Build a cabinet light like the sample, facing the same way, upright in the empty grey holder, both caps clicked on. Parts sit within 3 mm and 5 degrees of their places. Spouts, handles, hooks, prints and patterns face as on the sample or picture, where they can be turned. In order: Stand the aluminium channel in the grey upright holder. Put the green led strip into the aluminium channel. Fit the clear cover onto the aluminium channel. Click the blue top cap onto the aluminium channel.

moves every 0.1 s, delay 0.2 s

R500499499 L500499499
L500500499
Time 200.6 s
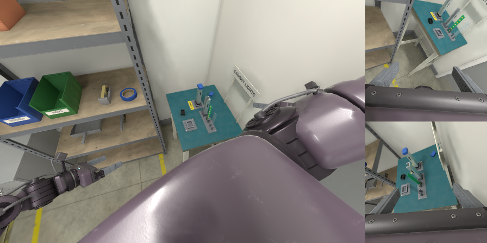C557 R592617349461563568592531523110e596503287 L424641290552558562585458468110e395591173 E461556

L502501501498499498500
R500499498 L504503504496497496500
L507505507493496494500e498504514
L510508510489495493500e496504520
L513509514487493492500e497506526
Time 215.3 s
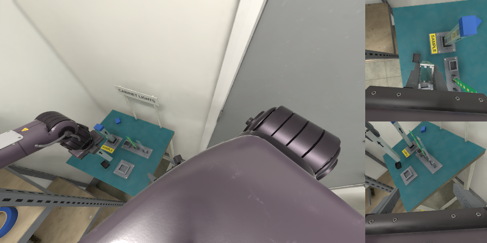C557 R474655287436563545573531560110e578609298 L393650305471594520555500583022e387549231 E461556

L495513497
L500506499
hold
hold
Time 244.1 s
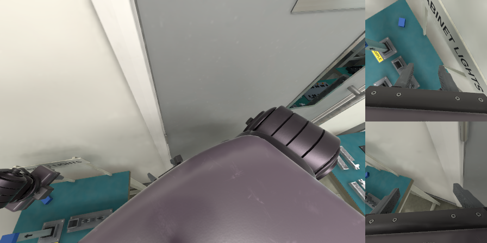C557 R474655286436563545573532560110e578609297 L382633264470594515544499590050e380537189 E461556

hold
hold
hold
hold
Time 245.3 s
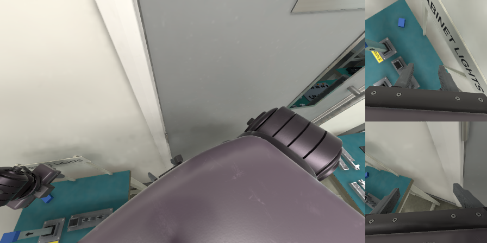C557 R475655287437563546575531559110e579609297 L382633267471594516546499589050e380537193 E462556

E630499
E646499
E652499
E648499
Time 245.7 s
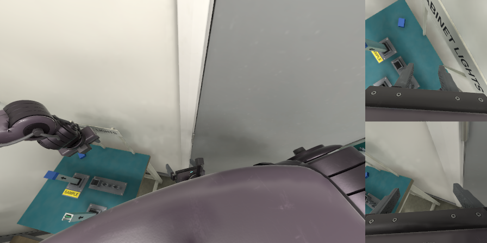C557 R500655293461563567592531524110e599609259 L407633311480594527577499563050e374537244 E486556

E634499
E611499
E581500
E547500
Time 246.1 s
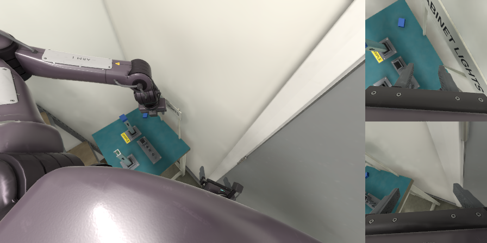C556 R537656280510563577587531463110e596609193 L475633351500594534600499503050e408537317 E523556

hold
hold
hold
hold
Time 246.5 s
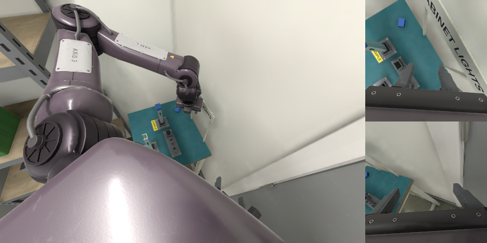C556 R549656267531563571574531440110e582609168 L509633353509594532597499476050e435537339 E539556

hold
hold
L498505504
L495512510e494510500
L491521518500501500500e489518499
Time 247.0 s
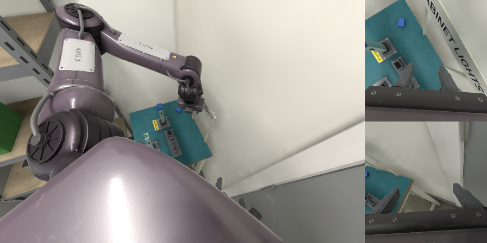C556 R550656267532563571573531440110e581609167 L510633353510594532597499475050e436537340 E540556

L488528526e490519499
L487531530501502500500e491520499
L487533530e494518499
L486533531501501500500
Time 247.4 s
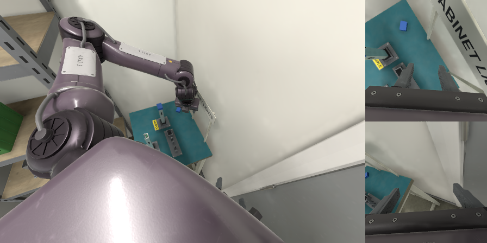C556 R550655267532563571573531440110e581609167 L506644363510594532596499474050e433544339 E540556

L487533531501501500500
L488533530500502500500e503516502
L487533530500502500500e505519501
L487533531501502500500e512516503
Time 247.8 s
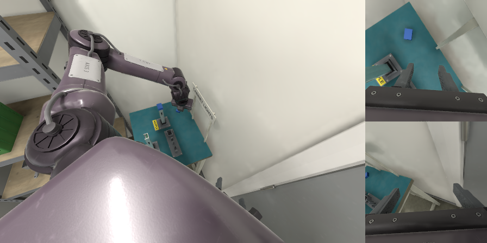C556 R550655267532563571573531440110e581609167 L500659377510594532596500471050e432550339 E540556

L487533531501502500500
L488532530501502499500
L489532529
L491530525501501500500e519525500
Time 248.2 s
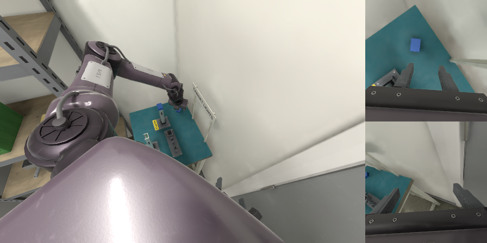C556 R550655267532563571573531440110e581609167 L493675392511594532595500468050e437558340 E540556

L493525520
L495518514
L498511508
L500505502
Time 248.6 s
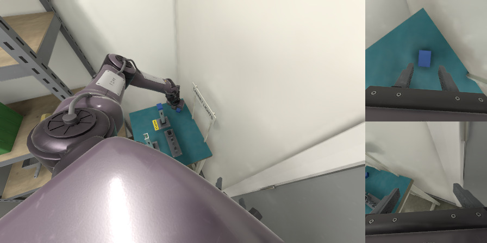C556 R550655267532563571573531440110e581609167 L489688403511594533594500467050e444568340 E540556

hold
hold
hold
L501503501
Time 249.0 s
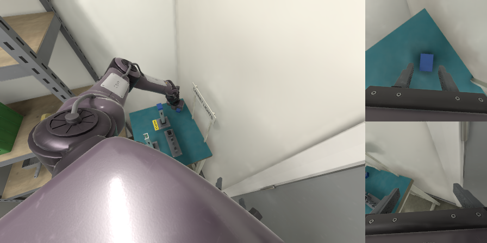C556 R550655267532563571573531440110e581609167 L489690404511594533594500467050e447571340 E540556

L502508503
L502512504
L502514505
L502511503
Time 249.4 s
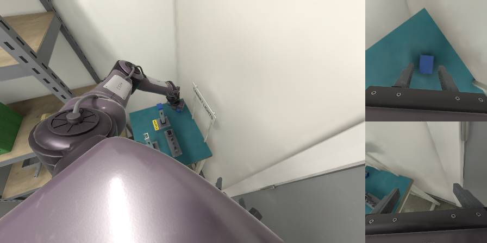C556 R550655267532563571573531440110e581609167 L489693406511594533594500467050e449573340 E540556

L501507501
hold
L500499499
L500498499500500500460
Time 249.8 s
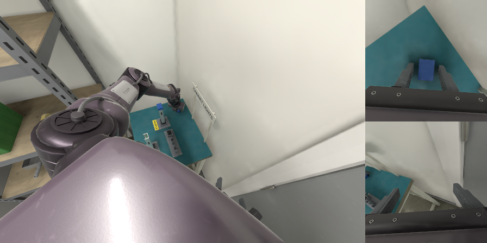C556 R549655267532563571573531440110e581609167 L490698407511594533594500467050e454578338 E540556

L501499499500500500460
L501499499500500500460
hold
L500498498500500500464
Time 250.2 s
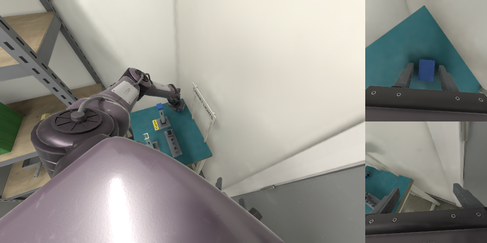C556 R549655267532563571573531440110e581609167 L490698408511594533594500467043e455578338 E540556

hold
hold
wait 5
L499490496
L499480491
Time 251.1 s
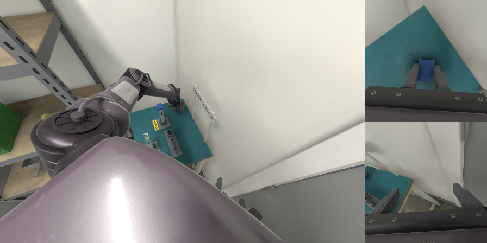C556 R549655267532563571573531440110e581609167 L490698407511594533595500467029e455578338 E540556

L498468485
L499459480500499500500
L500454478500497500500
L500453476500494500500
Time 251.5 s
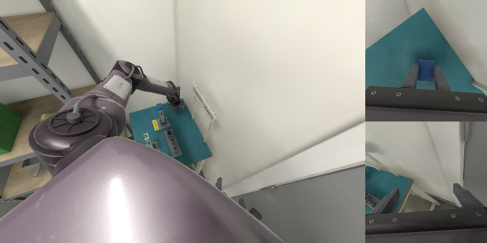C556 R549655267532563571573531440110e581609167 L489690404511594533594500467029e447571340 E540556

L501453476500493500500
L501453476500494500500e479477495
L501453475500493500500e481480494
L500454475499492501500
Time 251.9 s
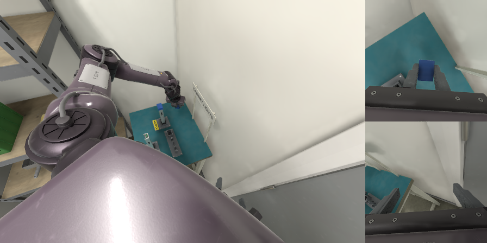C556 R550655267532563571573531440110e582609167 L490669394509593534597500474029e432559339 E540556

L500458477499494501500
L500464480
L500476484
L501487489500499500500
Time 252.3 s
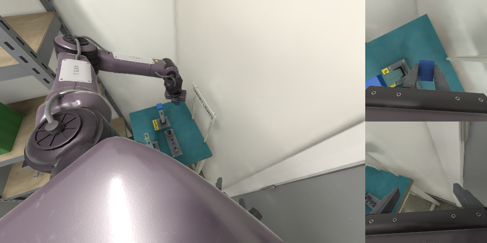C556 R550655267532563571573531440110e581609167 L490650384506594535599500484029e424551336 E540556

L501495494
hold
hold
hold
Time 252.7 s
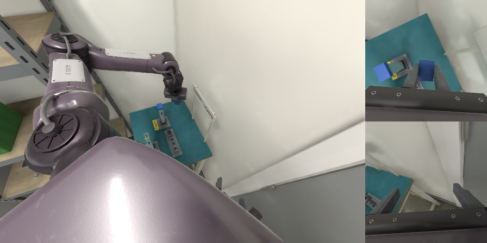C556 R550655267532563571573531440110e582609167 L491643380505594535599500485029e421550334 E540556

L500498498 B499500501
B494499509
B485497524
L498498497 B474494541
